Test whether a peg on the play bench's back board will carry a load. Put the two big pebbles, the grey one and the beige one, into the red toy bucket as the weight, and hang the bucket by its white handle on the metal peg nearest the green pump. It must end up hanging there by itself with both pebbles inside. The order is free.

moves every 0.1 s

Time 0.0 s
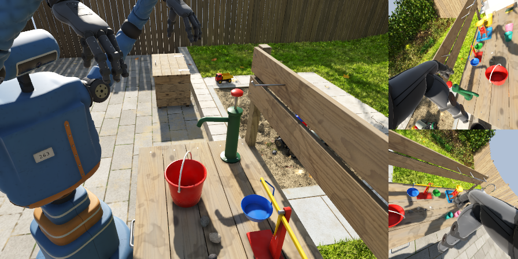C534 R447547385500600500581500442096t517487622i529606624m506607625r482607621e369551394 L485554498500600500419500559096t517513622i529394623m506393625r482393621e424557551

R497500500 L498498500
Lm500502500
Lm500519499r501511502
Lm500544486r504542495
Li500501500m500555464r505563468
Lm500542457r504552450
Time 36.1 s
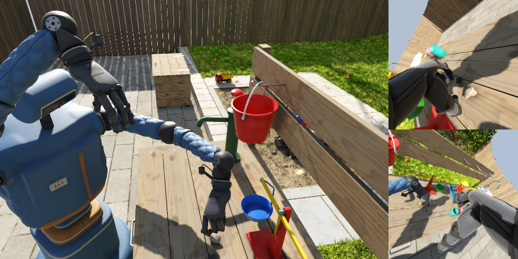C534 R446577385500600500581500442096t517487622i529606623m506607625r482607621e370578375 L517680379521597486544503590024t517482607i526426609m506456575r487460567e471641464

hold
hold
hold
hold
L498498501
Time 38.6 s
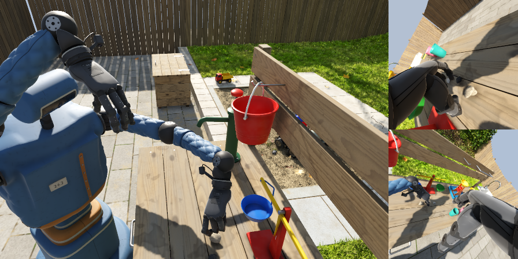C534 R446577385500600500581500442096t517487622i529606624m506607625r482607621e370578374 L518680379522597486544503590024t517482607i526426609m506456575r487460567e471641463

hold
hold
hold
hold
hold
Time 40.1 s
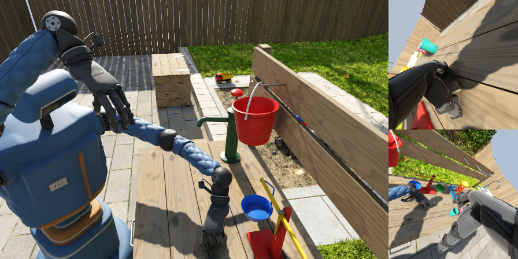C534 R446577385500600500581500442096t517487622i529606623m506607625r482607621e370578374 L517698379522597486545502589030t517485608i527422608m506456575r487460567e471650463

hold
L498501501500500500500
Li500499501
Lt501500500
Lt501496500i500504501
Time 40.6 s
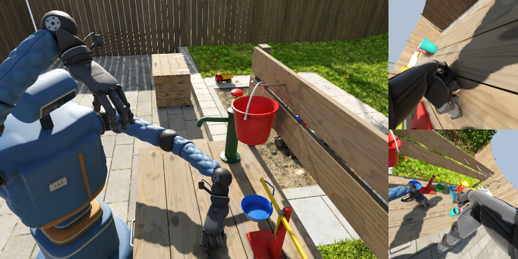C534 R446577385500600500581500442096t517487622i529606623m506607625r482607621e370578374 L517698379522596486545503589030t517485608i527422608m506456575r487460567e470650463

Lt500495500
L498501502i499505501
Lt500496500i500505501
Li499505501
Lt500497499i499505500
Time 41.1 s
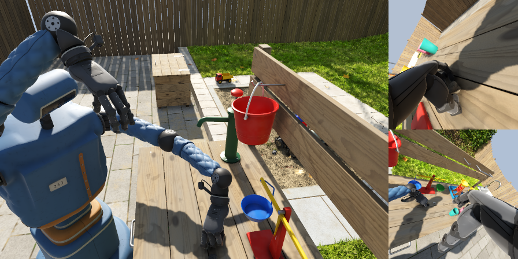C534 R446577385500600500581500442096t517487622i529606623m506607625r482607621e370578374 L517698379522596485545503589021t517480608i526429609m506456575r487460567e470651463

Lt500498500i500505500
Lt500497500i500505500
Lt500497500i500504500
Lt500499500i500500501
Li500501500r500500499
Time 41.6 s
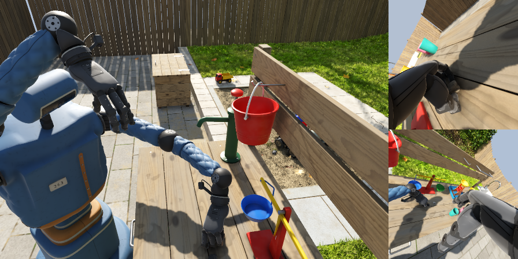C534 R446577385500600500581500442096t517487622i529606623m506607625r482607621e370578374 L517698379522596486545503589016t517477608i526433608m506456575r487460567e471651463

Lt501497499i500503499m500500497r500500497
Lt501495498i500505498
Lm500500497r500500497
Lt500495499i499506499m500500497r500500497
L498500502m500500497r500500497
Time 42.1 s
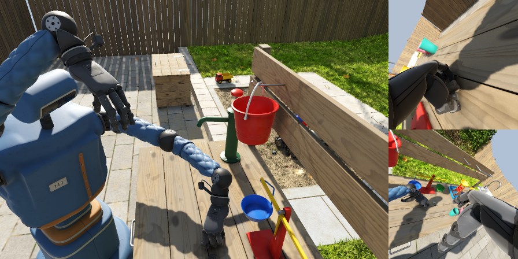C534 R446577385500600500581500442096t517487622i529606623m506607625r482607621e370578374 L517699379522596486545503589014t517475607i526434608m506456571r487460563e471651463

Lm500500497r500500497
Lm500500497r500500497
hold
L498497502t502496498m500500497r500499498
L498487502
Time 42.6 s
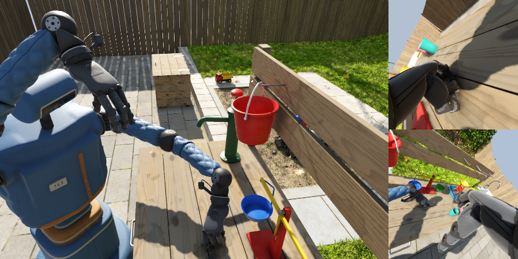C534 R446577385500600500581500442096t517487622i529606623m506607625r482607621e370578374 L517698379522597486545503589014t517475608i526434609m506456567r487460559e471651463

L498475503500500499500m500500497r500499498
L496466504499500498500
L495462507499500497500e506483514
L494455510499500495500t501497499i500507497m500499499r500498499e508479519
L493449512499500494500e507478520
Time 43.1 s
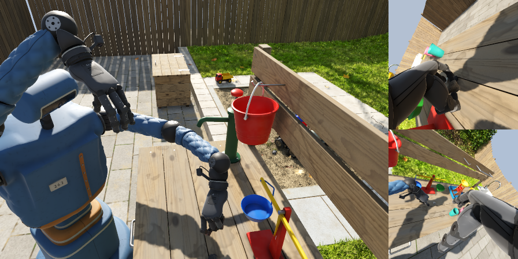C534 R446577385500600500581500442096t517487622i529606624m506607625r482607621e370578375 L516681382527595485545502589014t517474607i526434609m506456564r487458557e474642472

L492448513499500494500e504478517
L492447513499500495500e502477513
L492447513499500495500e501477510
L493449512499500494500e499478510
L493448512499500494500e497477509
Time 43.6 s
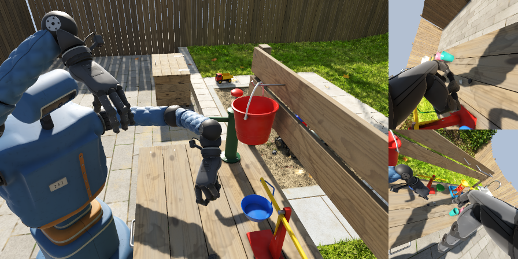C534 R446577385500600500581500442096t517487622i529606623m506607625r482607621e370578375 L513652389537591483545499589014t517474607i526434609m506455563r486457556e476630482

L492447512499500494500e496477506
L493448512499499494500e495476504
L493448513498499494500
L493448514498500494500
L495449515499500494500
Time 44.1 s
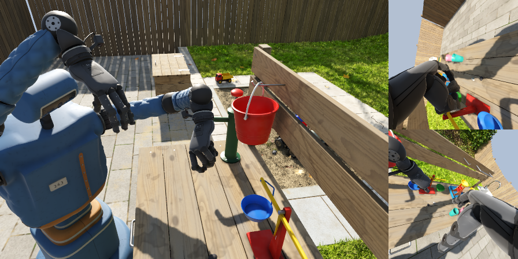C534 R446577385500600500581500442096t517487622i529606623m506607625r482607621e370578374 L510624396548586480544496590014t517474607i526434609m506455563r486457556e473616486

L497450517499500493500
L498450519499500492500
L500452522499500492500e490477505
L502454525498500492500
L506457530498499492500
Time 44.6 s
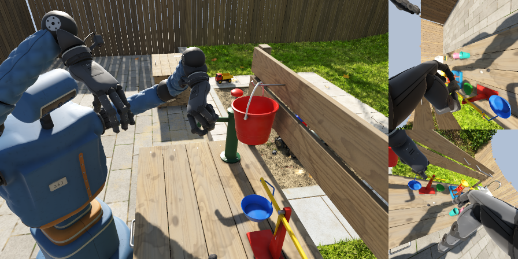C534 R446577385500600500581500442096t517487622i529606624m506607625r482607621e370578374 L511597407559577478543493590014t517474607i526434609m506455563r486457556e469604490

L511464535498499492500
L517473539498500491500
L521483542499500491500
L525494543499499492500e502505524
L527502543498499493500e503511528
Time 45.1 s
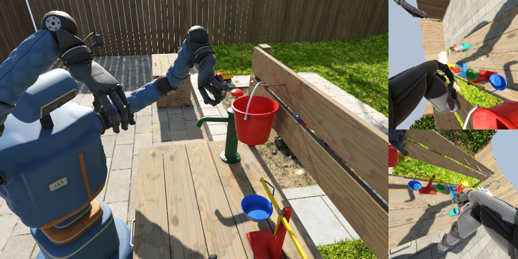C534 R446577385500600500581500442096t517487622i529606623m506607625r482607621e370578374 L522585429571566476541489591014t517474607i526434609m506455563r486457556e468602501

L527507542498500493500e504515527
L528509541499500493500
L528510541499500494500
L528511537499500494500
L527513525499499495500
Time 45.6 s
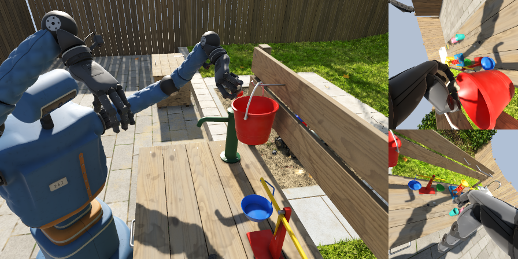C534 R446577385500600500581500442096t517487622i529606624m506607625r482607621e370578374 L539591451578556474539487591014t517474607i526434609m506455563r486457556e469610514

L526516511500499497500
L523517497500500498500
L520517487
L519517484
L518516485500498500500
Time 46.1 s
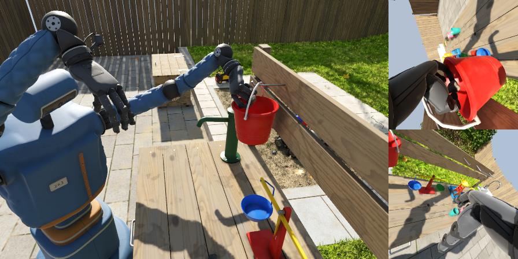C534 R446577385500600500581500442096t517487622i529606623m506607625r482607621e370578374 L553601450580554474539486591014t517474607i526434609m506455563r486457556e472614509

L513515488500496502500
L507513492500493504500
L501509497500490505500e501501497
L497508500500488507500e500499501
L496507501500487508500
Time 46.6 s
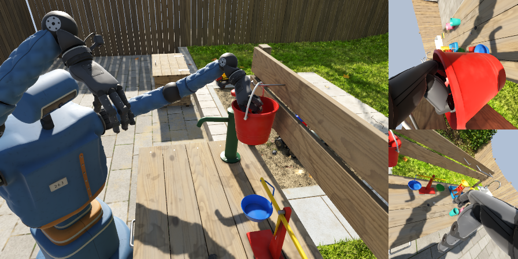C534 R446577385500600500581500442096t517487622i529606624m506607625r482607621e370578374 L558609447578561486526489596014t517474607i526434609m506455563r486457556e473615506

L497508500500487507500
L497508500500487507500
L497508500500487508500i499508496
L497507500500487508500
L497508500500487507500
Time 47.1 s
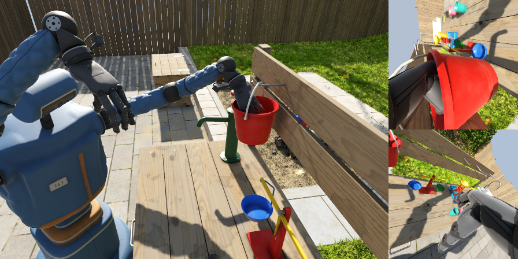C534 R446577385500600500581500442096t517487622i529606624m506607625r482607621e370578374 L557614448569572505502491600014t517475607i526434608m506455563r486457556e473614505

L497508501500487507500
L498508501500487508500
L498507501499487508500
L497507500500487507500
L498508501500487507500
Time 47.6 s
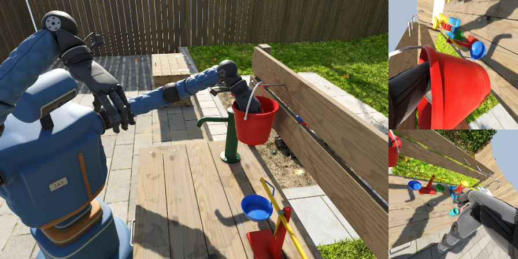C534 R446577385500600500581500442096t517487622i529606623m506607625r482607621e370578374 L556620449555581520479490597014t517475607i526434608m506455563r486457556e473614501

L498508500500488508500
L498508501500487508500
L497507501500488507500
L497505501500491505500
L497504501500494503500
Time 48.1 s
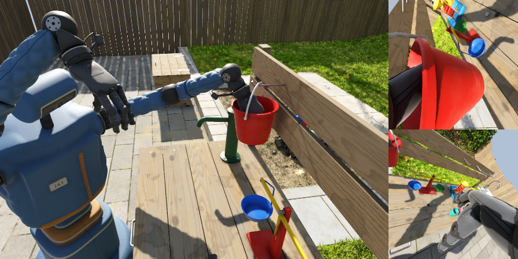C534 R446577385500600500581500442096t517487622i529606623m506607625r482607621e370578374 L556625450538587530459486590014t517475607i526434608m506455563r486457556e472612494

L498501500500497501500
hold
L497498500500500500500
L497498500
Lt500498500i500504499
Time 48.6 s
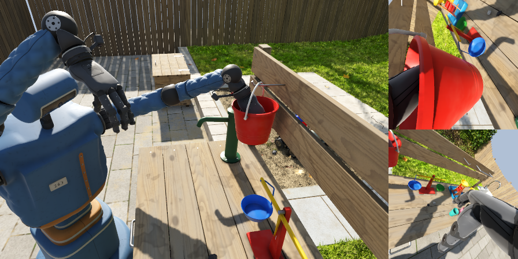C534 R446577385500600500581500442096t517487622i529606624m506607625r482607621e370578374 L555626450536588531457486589014t517475607i526434608m506455563r486457556e472612494

Lt500499500i500501500
Lt500501500i500499500
Lt500502499i500499499
Lt500503500i500499499
Lt500503500i500498500
